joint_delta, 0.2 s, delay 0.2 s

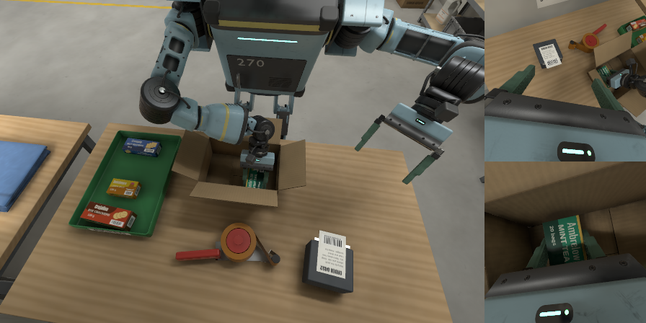R joints 108 6 -118 109 41 -79 -62, 443 6 791, 55 -1 -84, 0 -100 1, 59. L joints 84 78 -43 124 -89 63 5, 489 299 1073, 53 -44 -72, -63 -77 1, 110. Torso joints 423. Base. Camera 809 21 1520, -53 -8 -84, -13 99 -1

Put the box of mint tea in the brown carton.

R500500500500500500500517 L500500500500500499500500 B500500500
